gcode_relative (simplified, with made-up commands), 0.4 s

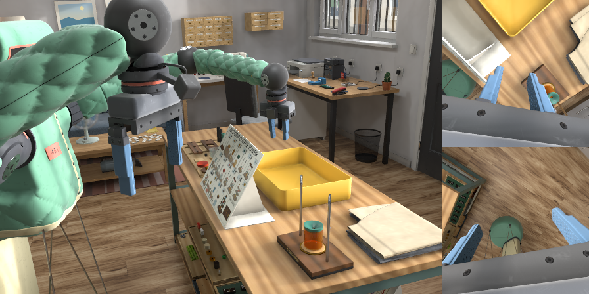R 587 -653 520, 0 0 -100, -43 -90 0, 110. L 865 133 322, 9 11 -99, 81 -59 0, 38. Base. Camera 707 -1216 742, -3 95 -32, 100 2 -5

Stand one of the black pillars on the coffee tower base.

T2 G91 G1 X-29.5 Y92.2 Z-0.4 A3.6 B-2.6 C-1.6 S38.3
